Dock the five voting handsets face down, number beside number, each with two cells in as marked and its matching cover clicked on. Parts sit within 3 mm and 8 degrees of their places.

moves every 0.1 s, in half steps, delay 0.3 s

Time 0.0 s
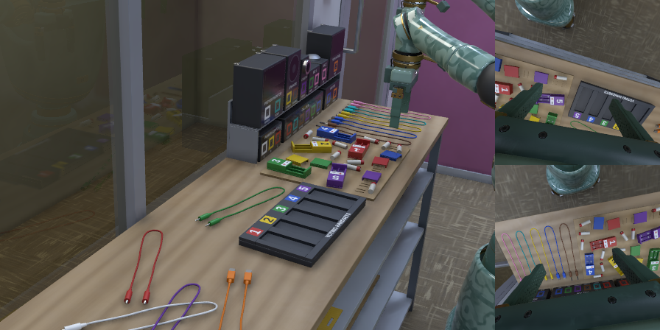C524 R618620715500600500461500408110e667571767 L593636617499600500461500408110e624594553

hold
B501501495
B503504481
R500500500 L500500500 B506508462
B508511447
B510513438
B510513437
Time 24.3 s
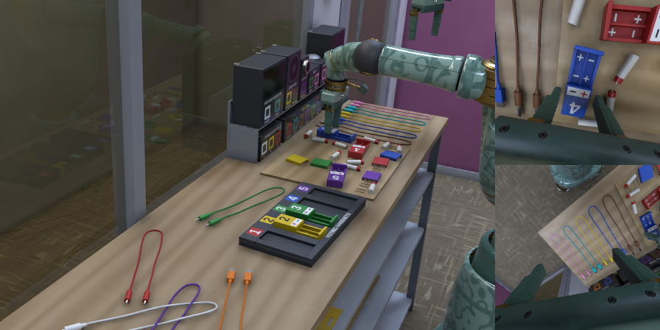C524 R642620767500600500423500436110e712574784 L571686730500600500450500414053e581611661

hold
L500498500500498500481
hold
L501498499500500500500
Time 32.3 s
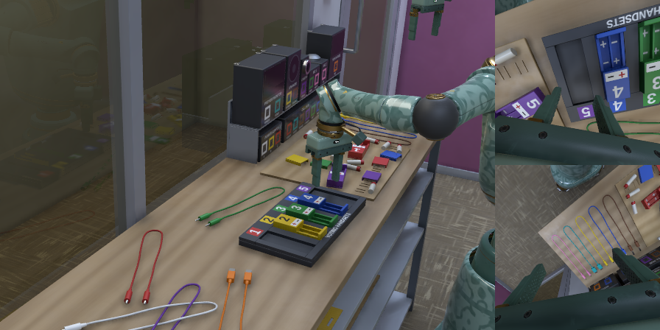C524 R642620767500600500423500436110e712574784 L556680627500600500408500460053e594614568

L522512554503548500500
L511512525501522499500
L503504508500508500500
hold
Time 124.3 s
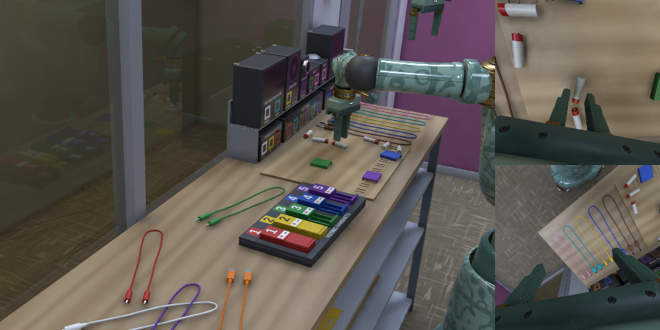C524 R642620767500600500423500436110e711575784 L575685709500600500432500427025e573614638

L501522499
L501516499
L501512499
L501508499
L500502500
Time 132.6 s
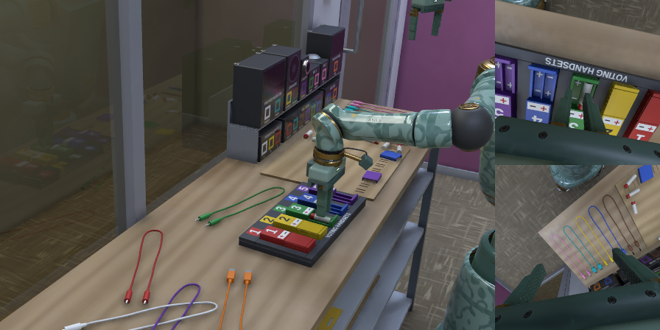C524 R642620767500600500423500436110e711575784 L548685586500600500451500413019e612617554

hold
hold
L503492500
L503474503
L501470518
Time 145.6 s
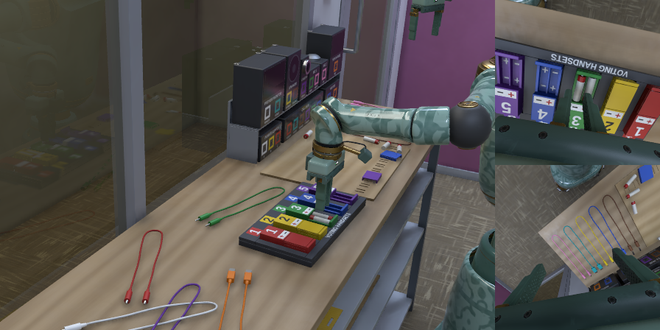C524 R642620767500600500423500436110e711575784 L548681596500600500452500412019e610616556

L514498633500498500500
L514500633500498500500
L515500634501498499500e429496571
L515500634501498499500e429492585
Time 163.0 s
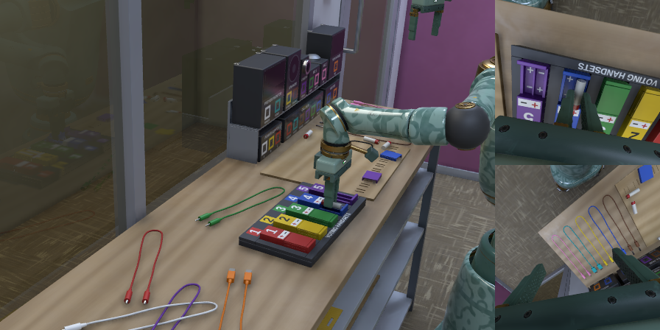C524 R642620767500600500423500436110e711575784 L554685598500600500451500413013e611617555

hold
hold
L500500500
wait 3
L500500500500500500510
L500500500500500500506
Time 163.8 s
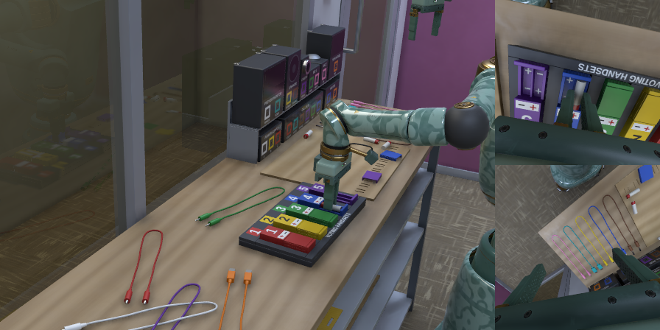C524 R642620767500600500423500436110e711575784 L554686598500600500451500413013e611617555

hold
hold
L501494499
L501484499
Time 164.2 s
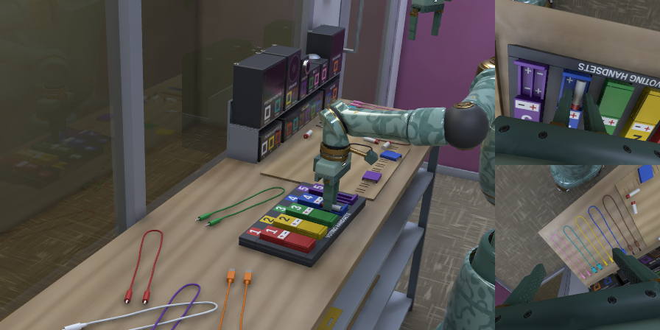C524 R642620767500600500423500436110e711575784 L553686598500600500451500413019e611617555

L506478503
L513484513
L517496517500498500500
L511512511
L503520503
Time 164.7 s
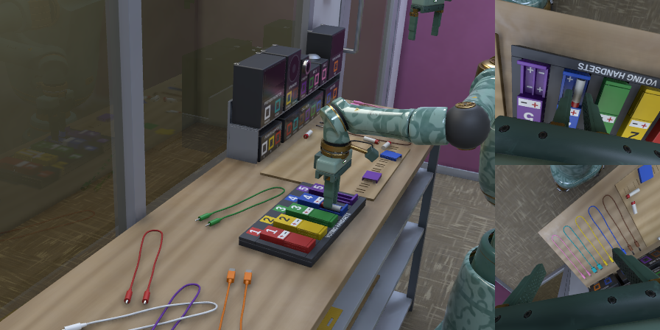C524 R642620767500600500423500436110e711575784 L554683599500600500451500413019e611616555

L500522500
L500522500
hold
hold
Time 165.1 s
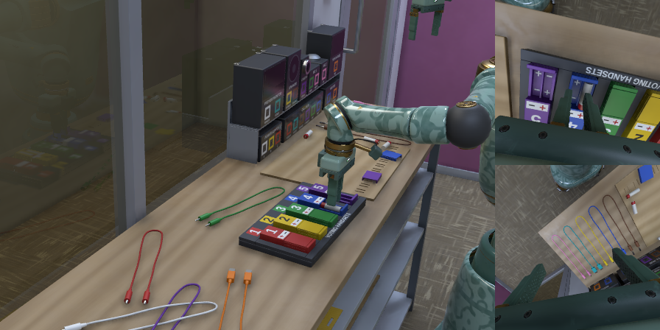C524 R643620767500600500423500436110e711575784 L556685600499600500452499412019e611616555

hold
L500494500
L500476503501502499500
L500470517501506499500
L501478538500512500500
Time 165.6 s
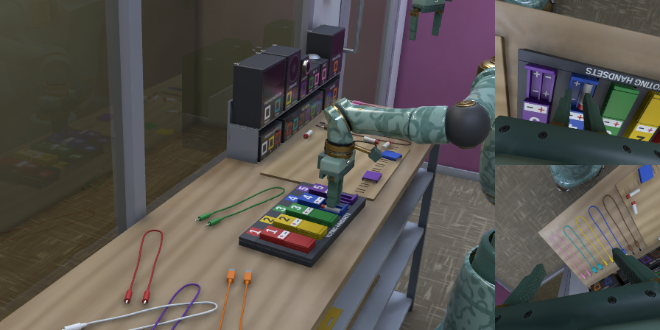C524 R643620767500600500423499436110e711575784 L556685600499600499452499412019e611616555

L498492572499524501500
L497498599497534503503
L497498619497540503500
L498498626497544503500
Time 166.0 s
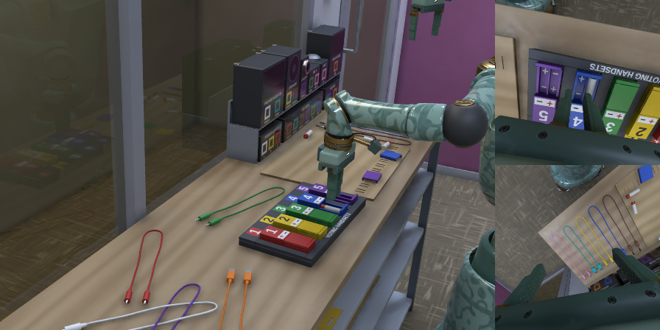C524 R642619767500600500423500436110e711575784 L556681608499600499444499417019e607615558

L497498630499544504500
L497498630499544504500e423494590
L497498630499544504500e429490599
L495498629499544504500e436490606
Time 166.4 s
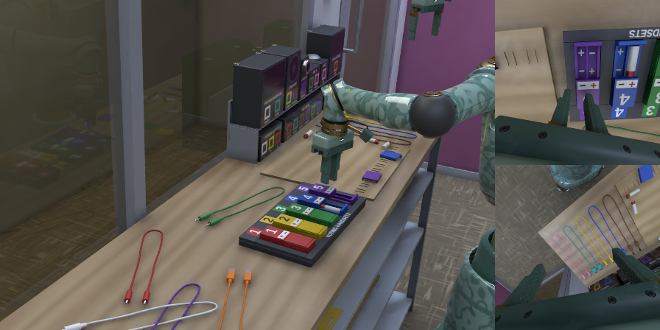C524 R642620767500600500423500436110e711575784 L555681631497600497424496435022e591615572

L497500630499544504500
L495498629500544506500
L497498630501544504500
L497500630501544504500
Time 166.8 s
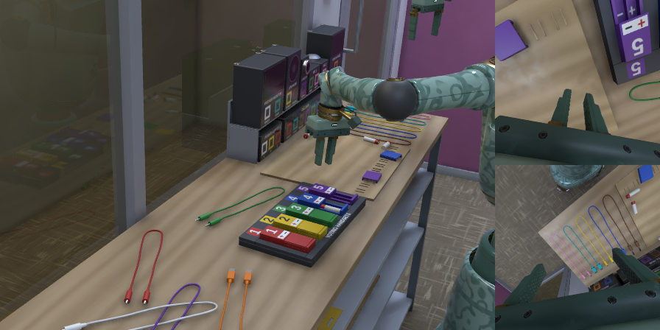C524 R642620767500600500423500436110e711575784 L555681658494600497408493462022e577613593

L495500632500544506500
L494498630501544507500
L494498630503544506500
L495498629503544506500
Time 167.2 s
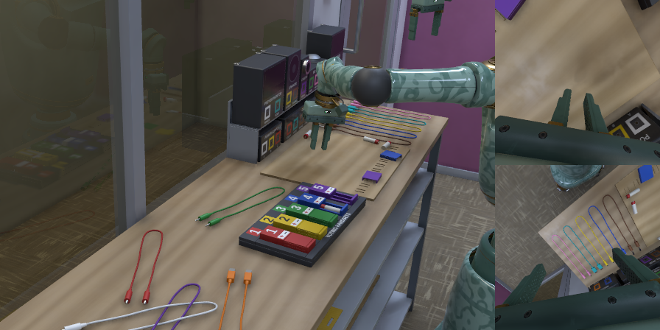C524 R642620767500600500423500436110e711575784 L554681685490600499401490492022e572614618

L497502624503542506500
L497508613503538506500
L496514583501528504500
L496518552503518503500
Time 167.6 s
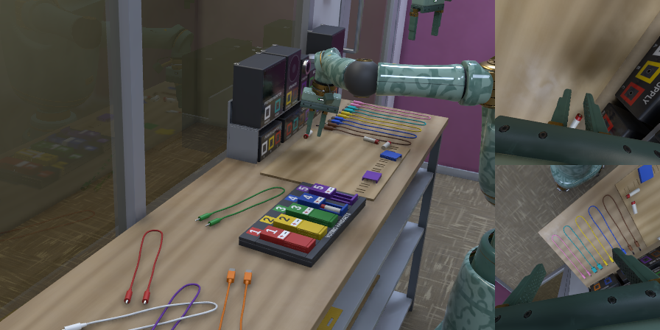C524 R642620767500600500423500436110e711575784 L554681712487599503404487524022e574618642

L497514523
hold
hold
hold
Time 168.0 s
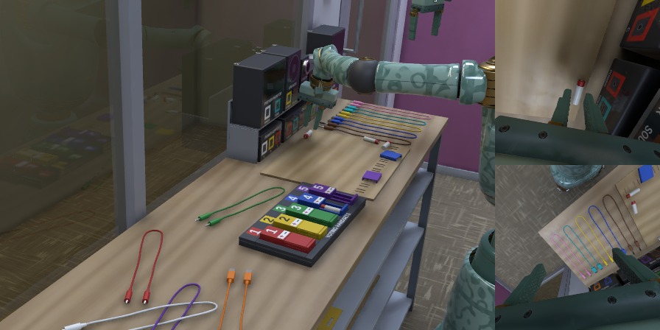C524 R642620767500600500423500436110e711575784 L554684728486599506410485541022e578621654

hold
hold
L499498499
L497498497
hold
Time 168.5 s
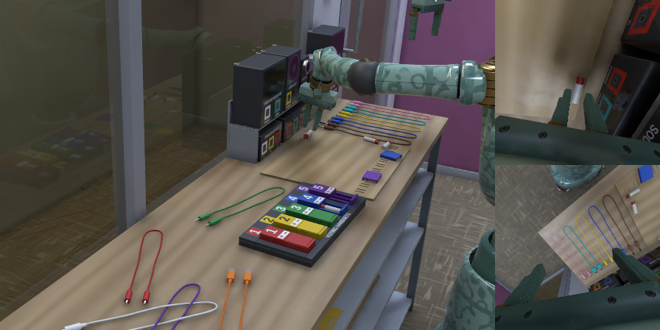C524 R642620767500600500423500436110e711575784 L554684728486599507410484540022e578622654

hold
hold
L500512500499502501500
L500522503
L500526503
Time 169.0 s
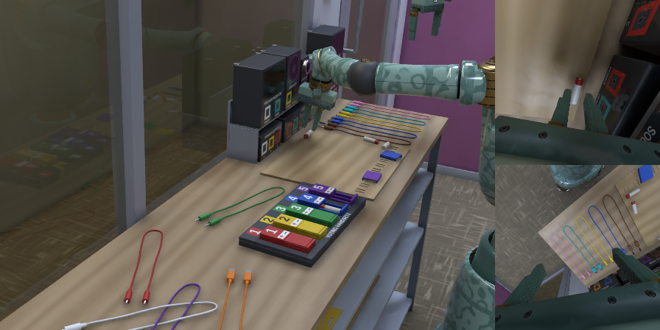C524 R642620767500600500423500436110e711575784 L553684728486599507410484540022e578622654

L499520501
L499512499
L500506500
L500502500
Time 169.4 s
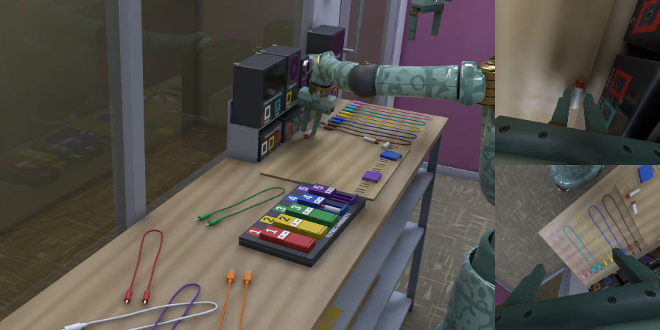C524 R642620767500600500423500436110e711575784 L553689728486599506410484541022e579624655

hold
hold
L501498499500500500487
hold
hold
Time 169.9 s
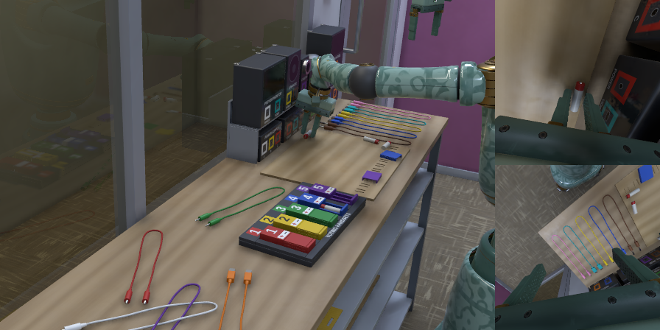C524 R642620767500600500423500436110e711575784 L553690728485599506410484541022e579625655

hold
L500498500500500500495
L500498500500500500504
hold
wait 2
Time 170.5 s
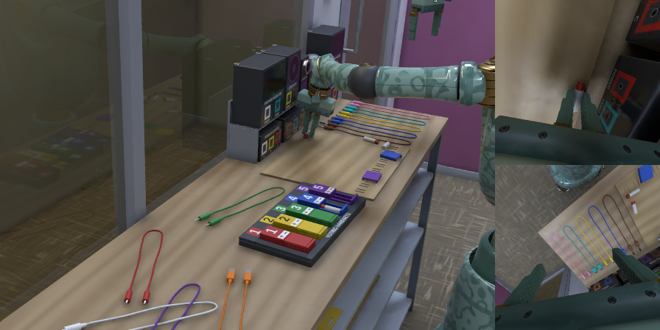C524 R642620767500600500423500436110e711575784 L553690728486599506410484541013e579625655

hold
L501476499e497480497
L501454496
L501450479500494500500
L504466453500484497500
L502478414499472496500
L503486381499462496500
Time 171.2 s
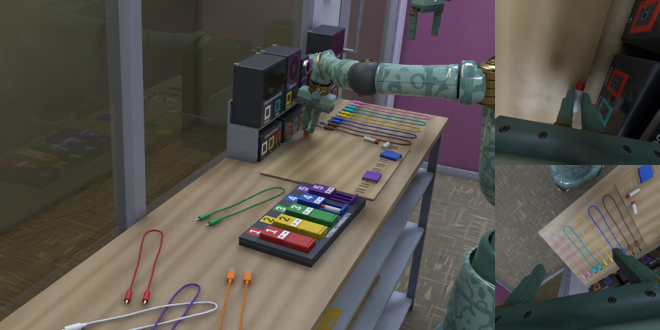C524 R642620767500600500423500436110e711575784 L553684728485599506410484541013e578620653

L507494360499454493500
L509498353499450493500
L507500354499450493500
L507500352499450493500
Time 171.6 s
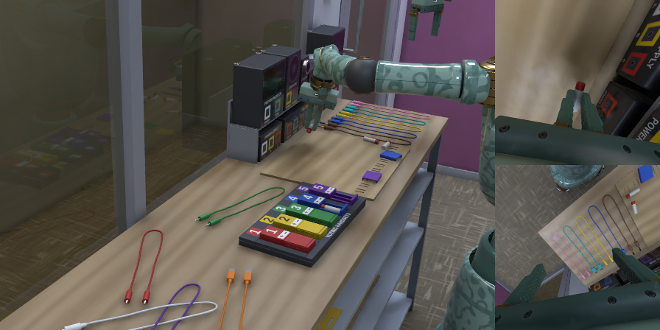C524 R642620767500600499423500436110e711575784 L553680709486599503403485521013e572616632

L509500353499452493500
L509500353499450493500
L507500354500450494500
L507500354500450494500
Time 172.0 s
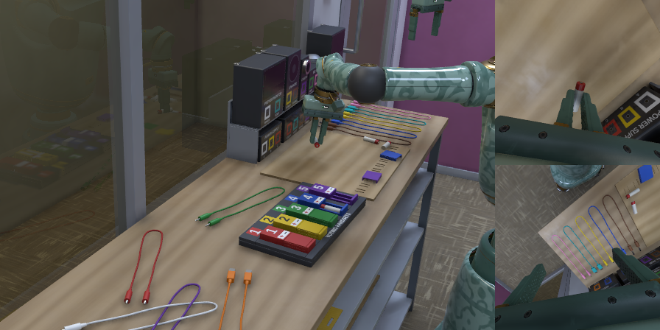C524 R642620767500600499423500436110e711575784 L554680679490599500402490486013e574614605

L507500354501450493500
L507498354503450494500
L506498356501452496500
L506500356501452496500
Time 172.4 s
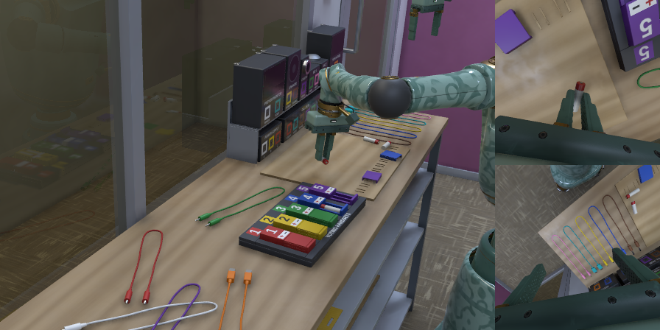C524 R642620767500600499423500436110e711575784 L555680646495600498414494449013e584614580

L506502361501452496500
L506502370503454497500e584510437
L506506401501466499500e562510458
L504512436501478499500e537512477
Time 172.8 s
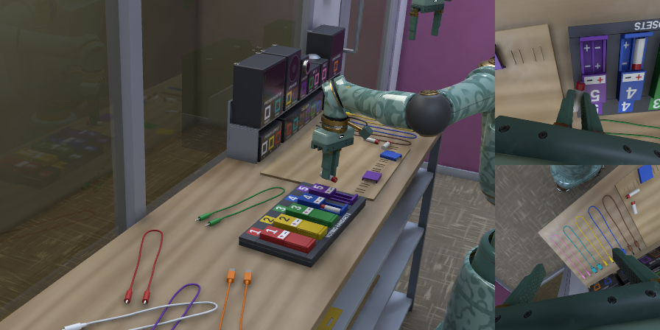C524 R642620767500600499423500436110e711575784 L556680620498600499433498426013e602615561

L500508472e513504493
L500504489
hold
hold
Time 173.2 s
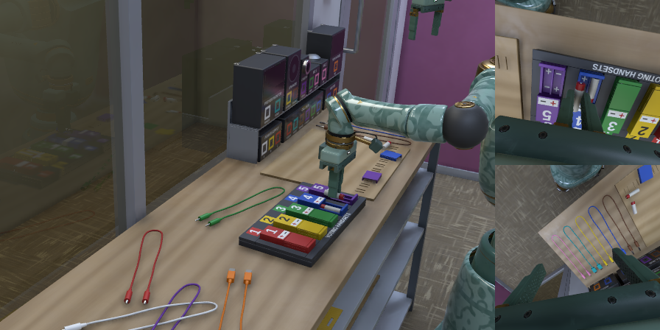C524 R642620767500600500423500436110e711575784 L556682602500600500451500413013e612617555

hold
hold
L501498501
hold
L501500501
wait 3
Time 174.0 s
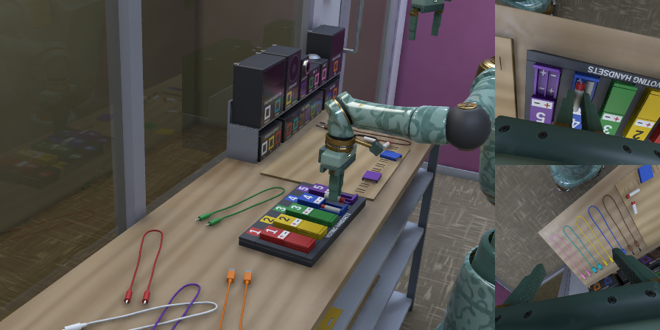C524 R642620767500600500423500436110e711575784 L556682602500600500451500413013e612617555

L501502501
L500506503500498500500
L500512503
L500514500
L501516499
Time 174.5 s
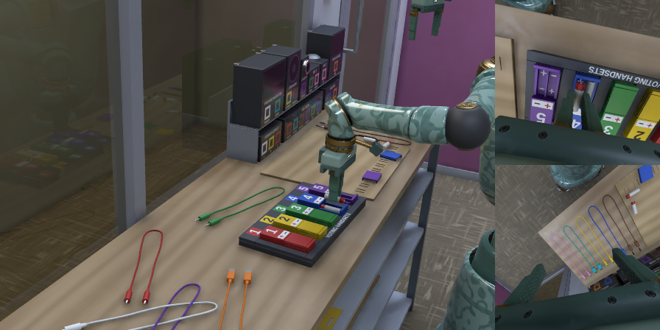C524 R642620767500600500423500436110e711575784 L557683602500600500451500413013e611617555

L499516499
L500512500
hold
hold
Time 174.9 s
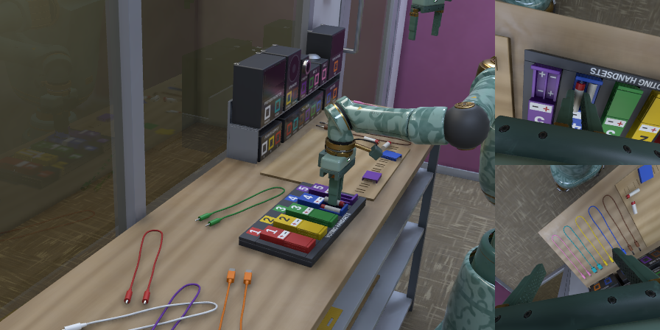C524 R642620767500600500423500436110e711575784 L557685602500600500452500412013e611617555

hold
L500500500
hold
hold
hold
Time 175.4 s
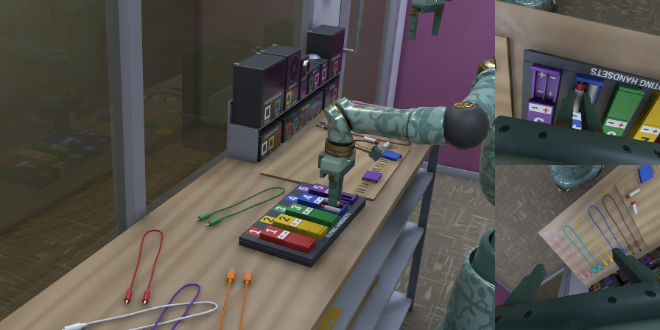C524 R642620767500600500423500436110e711575784 L557686602500600500452500412013e611617555

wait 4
L500500500500500500510
L500500500500500500506
hold
hold
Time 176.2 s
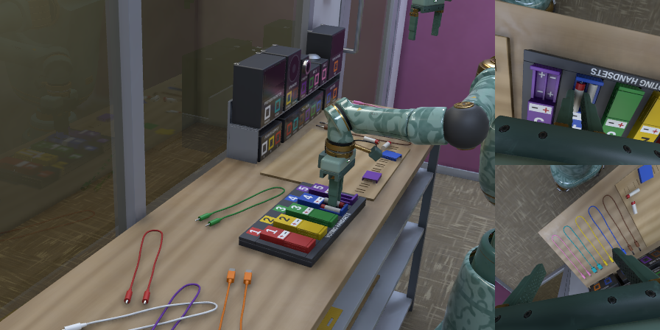C524 R642620767500600500423500436110e711575784 L557685602500600500452500412023e611617555

hold
L501492499
L500480497
L497480492
L493488482
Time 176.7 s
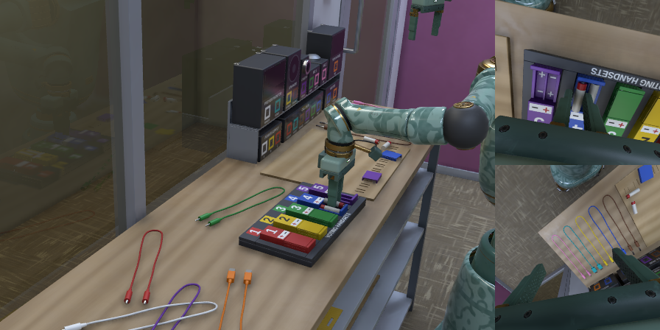C524 R642620767500600500423500436110e711575784 L557686602500600500452500412019e611617555

L492504480
L496518490
L500524497
L501526499
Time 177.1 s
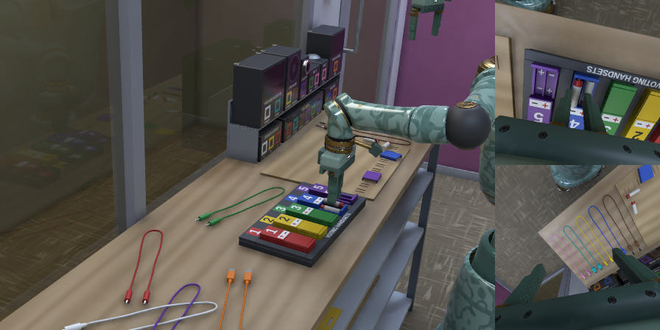C524 R642620767500600500423500436110e711575784 L555682600500600500452500412019e612616555

L501524499
hold
hold
hold
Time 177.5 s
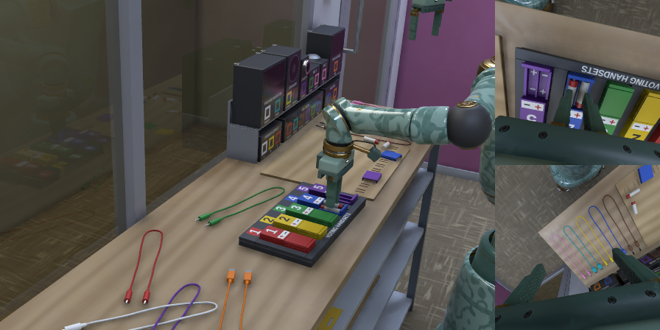C524 R642620767500600500423499436110e711575784 L555685599499600500452500412018e611616555

L501494501
L504476504
L510472518
L521480538500502500500
L539490571500504500500e482502510
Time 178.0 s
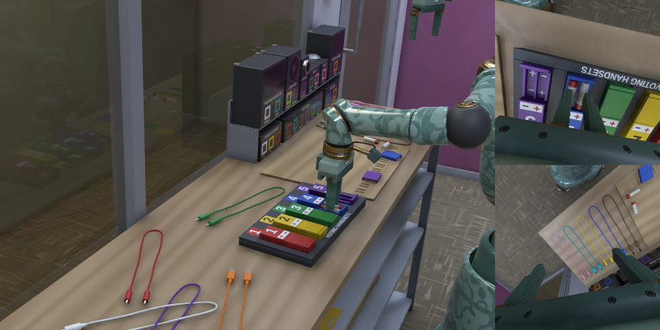C524 R642620767500600500423500436110e711575784 L555684599500600500452500412019e612616555

L553496599500504500535e469502520
L562498616500504500500
L566500623501504499500
L568500625501504499500
